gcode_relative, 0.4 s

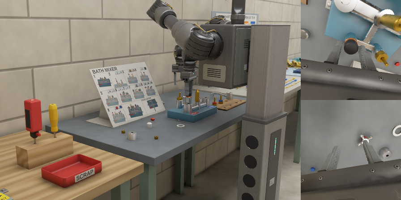R 599 -273 923, 0 -1 -100, -78 -63 0, 56. L 348 -37 929, -1 0 -100, -28 96 1, 41. Base. Camera -792 1430 1304, 68 -70 -22, -71 -70 1

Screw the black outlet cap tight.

T2 G91 G1 X0.5 Y-0.2 Z-0.1 A0.2 B-0.3 C45.0 S41.5
